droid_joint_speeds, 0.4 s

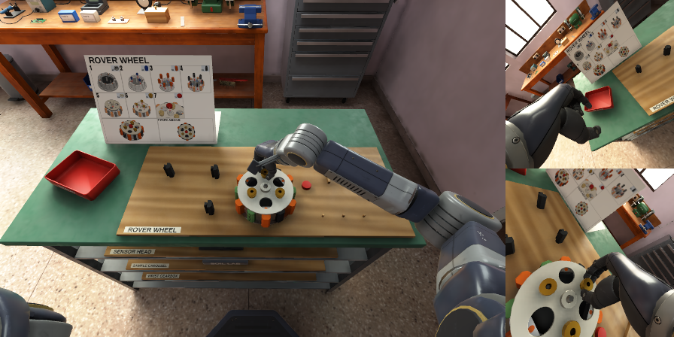R joints 32 59 -83 95 40 -67 32, 518 -36 95, 0 -1 -100, 88 48 -1, 18, tips 15 30 124, 23 63 125, 6 62 125, -10 41 57, -22 41 52. L joints 94 69 -41 99 77 -102 -10, 358 500 303, 0 0 -100, -100 0 0, 25, tips 15 -19 125, 15 -75 126, 6 -44 75, -10 -40 66, -21 -39 59. Torso joints 604. Base. Head 0 52. Camera 108 1 638, 61 0 -79, 0 -100 0

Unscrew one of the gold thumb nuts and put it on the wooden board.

[-0.01, 0.20, 0.12, -0.58, 1.58, 0.16, -2.46, 0.97, 0.000, 0.000, 0.000, 0.000, 0.000, 0.000, 0.000, 0.000, 0.000, -0.002, 0.001, 0.000, -0.001, 0.002, -0.002, 0.00, 0.00, 0.00, 0.00, 0.00, 0.00, 0.00, 0.74, 0.000, 0.000, 0.000, 0.000, 0.000, 0.000, 0.000, 0.000, 0.000, 0.000, 0.000, 0.000, 0.000, 0.000, 0.000, 0.000, 0.000, 0.000, 0.000, 0.00, 0.00]
